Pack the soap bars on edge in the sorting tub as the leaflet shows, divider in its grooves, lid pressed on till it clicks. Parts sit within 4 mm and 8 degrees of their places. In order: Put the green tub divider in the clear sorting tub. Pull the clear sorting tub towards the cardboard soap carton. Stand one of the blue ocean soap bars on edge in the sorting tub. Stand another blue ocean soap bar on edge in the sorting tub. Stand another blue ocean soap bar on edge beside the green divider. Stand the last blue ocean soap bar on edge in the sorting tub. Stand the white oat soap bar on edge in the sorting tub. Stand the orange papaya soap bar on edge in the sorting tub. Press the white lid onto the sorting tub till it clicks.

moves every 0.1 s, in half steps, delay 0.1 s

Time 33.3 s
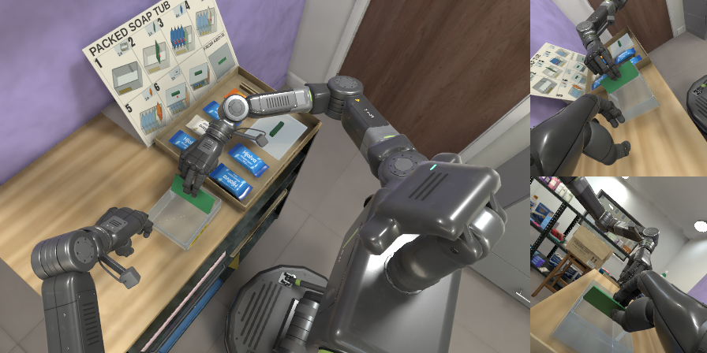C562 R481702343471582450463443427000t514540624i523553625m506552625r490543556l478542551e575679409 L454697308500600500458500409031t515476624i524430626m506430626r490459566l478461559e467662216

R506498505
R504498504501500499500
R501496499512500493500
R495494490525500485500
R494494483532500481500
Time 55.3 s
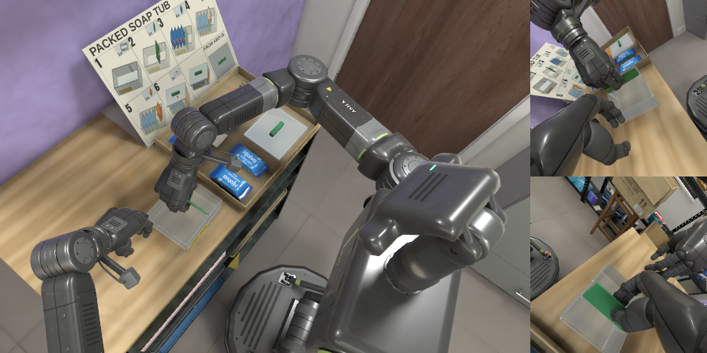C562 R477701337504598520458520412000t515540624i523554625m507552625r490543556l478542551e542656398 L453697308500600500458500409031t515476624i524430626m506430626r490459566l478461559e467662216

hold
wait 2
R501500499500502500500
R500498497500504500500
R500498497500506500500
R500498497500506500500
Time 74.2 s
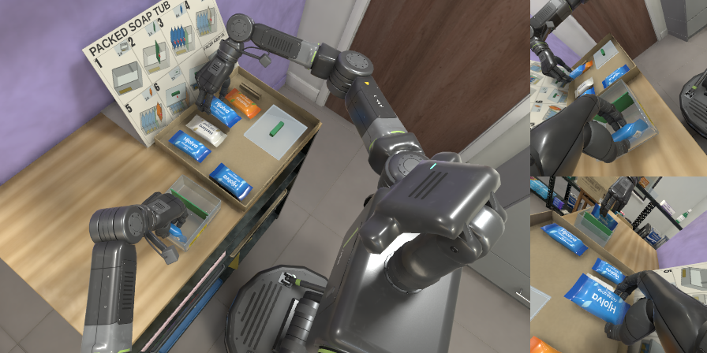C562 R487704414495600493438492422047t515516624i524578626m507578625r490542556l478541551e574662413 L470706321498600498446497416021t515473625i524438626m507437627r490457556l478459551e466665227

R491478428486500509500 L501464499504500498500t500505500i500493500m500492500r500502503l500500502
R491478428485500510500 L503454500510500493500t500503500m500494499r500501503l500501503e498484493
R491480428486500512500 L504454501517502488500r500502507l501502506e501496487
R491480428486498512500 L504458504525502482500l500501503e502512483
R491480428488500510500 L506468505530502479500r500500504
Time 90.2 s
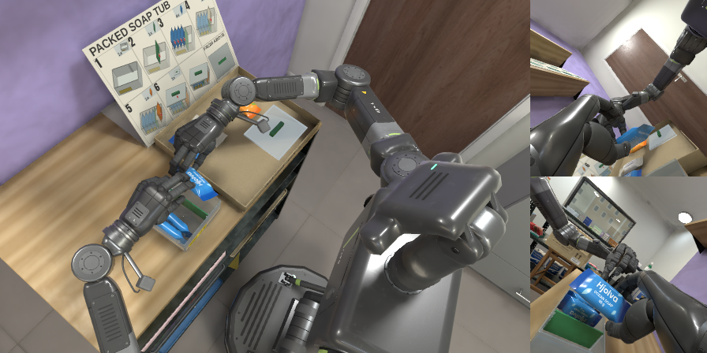C562 R477687349466582454451443434047t515519624i523583625m506580625r490543556l478542551e576671412 L477680332550554567468584456031t515476624i524430626m507430625r490459566l478461560e476693225

L515516522493516496500t500498500i500504500m500502500
L513516521493516496500t500495500i500506500m500505500
Rt502518497m500493499 L510510515496512496500i500506499
L507504507t500496500i500506499m500505500
L504500501500502500500t500496500i500506500m500505500
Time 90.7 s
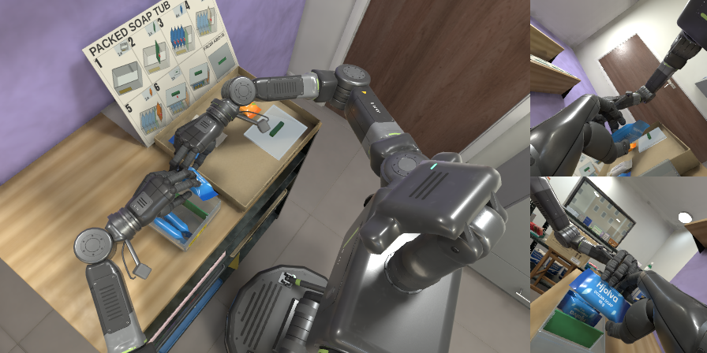C562 R477687349466582454451443434047t515519624i523583625m506580625r490543556l478542551e576671412 L480683336559555559465583457023t515473624i524436626m507434625r490459566l478461560e476693234

Lt500501500i500499500m500505500e496492499
Lm500505500
Lt501495499i500503499m500501499
Lt501487497i499507499m499503498r500500498l501500498
Lt502481495i499510498m499506497r500500497
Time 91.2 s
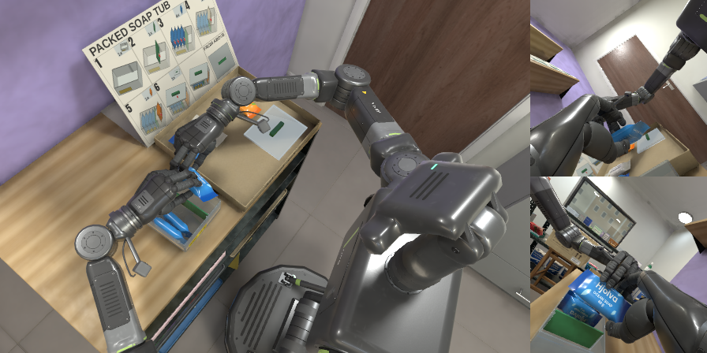C562 R477687349466582454451443434047t515519625i523583625m506581625r490543556l478542551e576671412 L481684337560555558465583457021t515473624i524437625m507438626r490459566l478461560e475692234

Lm499508497l501499497
Lt502483495i499510497r500500497l501499497
R501496496t502509499i500496500m500496500 Lr500500497
R501494496t499500500i500499500m500499500 L500494497l500500498
R501490496t500499500i500501500m500501500 L500492497i498509497r500500497l500500498
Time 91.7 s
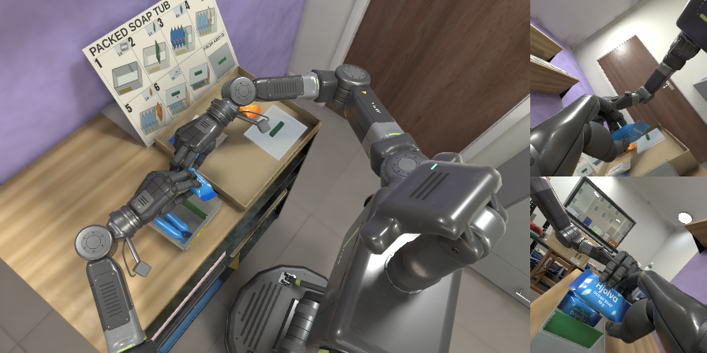C562 R477687349466582454451443434048t515519625i523583625m506581625r490543556l478542551e576671412 L481684337560555558465583457017t515471624i524439626m506438625r490459562l479460556e475692234

R501490499t500499500i500502500m500502500 L500490497
R501490499t500499500i500503500m500503500 L503490497r500499497l500499498
R501490499t500498500i500503500m500503500 L503488497
R503486503t500499500i500501500m500501500 L498492493t501483495r500499497l500499498
R507480510503500500500i500499500m500499500 L491502486499500501500
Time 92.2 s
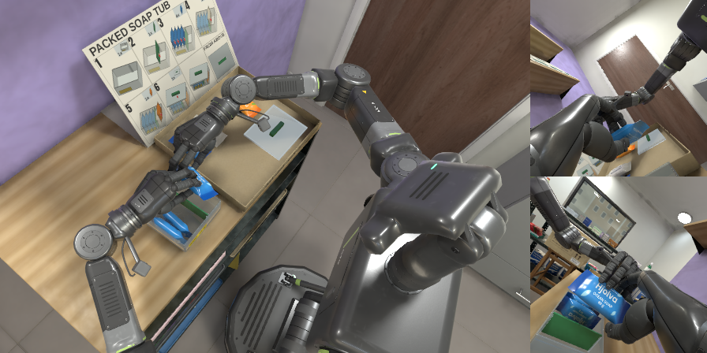C562 R477686349466582454451443434054t514516625i523586625m506584625r490543556l478542551e576670412 L481682337560555558465583457017t515471624i524439626m506439625r490459558l478459553e475691234

R505482530507500496500t501496500i500497500m500498500r500498503l500499501e504478507 L485510481493500504500
R499490551514498491500i500496500r500497503e497474506 L484512479486498509500r500499499l500499499
R487508575519498485500r500498506l501498505e480476501 L487508482481498515500
R477528588525496482500l501499504e466480495 L494502489472496521500
R468544596530496479500l501499506 L500498494470496524500
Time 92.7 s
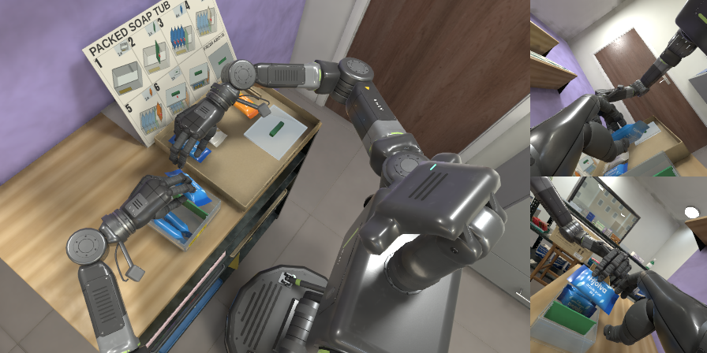C562 R477684358471587460449450430055t515512625i523583625m506582625r490540559l478541552e576666413 L478684333556563554461578450017t515471624i524439626m506438625r490458556l478458551e473689231

R466550597533496479500r500500502 L501498499468496525500
R466550597532496478500r500500502l500499504 L501498499468496525500
R469550594532496478500r500500502l500500502 L501498499465496525500
R474554577528496482500r500500502 L503498497467496524500e482436508
R482562554522498488500r500500502 L504498498468496525500
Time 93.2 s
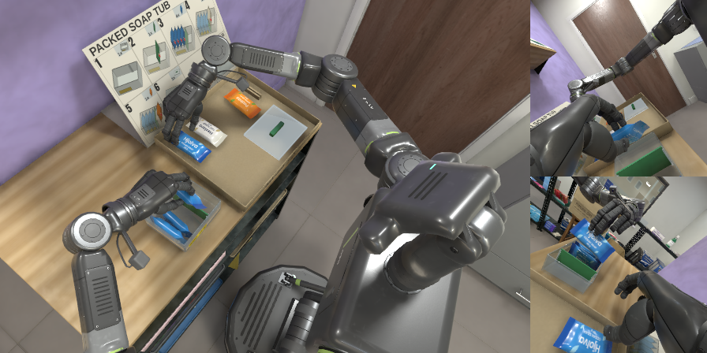C562 R470696383488598482445478419055t515512625i523582625m506582625r490540564l478539559e562662409 L477686332540584535450553431017t515471624i524439626m506438625r490458556l478458551e468676230

R490562531512500493500 L503498500468496525500
R496552513506500497500 L503498500468496525500
R500534503 L503500500468496525500
L501500499468496525500
R501502496 L501508499471496522500
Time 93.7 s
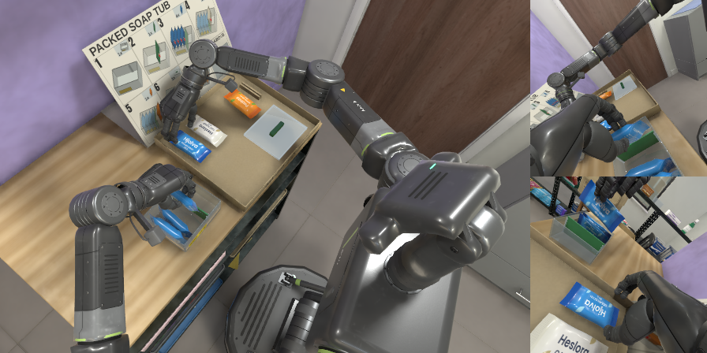C562 R467709392495599491445489417055t515512625i523582625m506582625r490540566l478539559e556665406 L476687332521597512445522419017t514471624i524439626m506438625r490458556l478458551e465662235

L501518499478496518500
L503528497486498512500
L503528497
L500522497e500504500
L500510497500500500500
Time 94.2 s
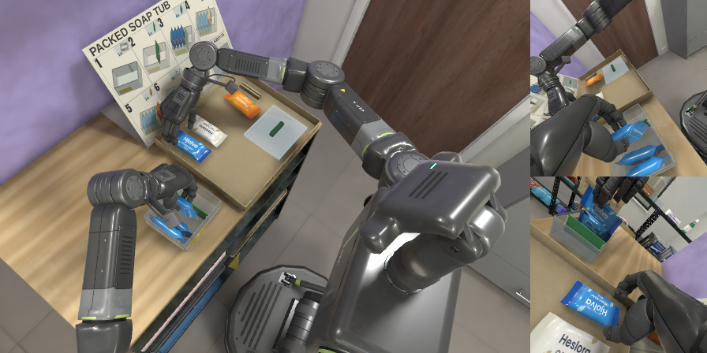C562 R467710391494599491445489417055t515512625i523582625m506582625r490540566l478539559e556665406 L476692332509600496446501416017t514471624i524439626m506438625r490458556l478458551e465657239

hold
hold
hold
R501502499e497494500 L504502498501496501500
R500510497 L507506498503494503500i498510497r499499499
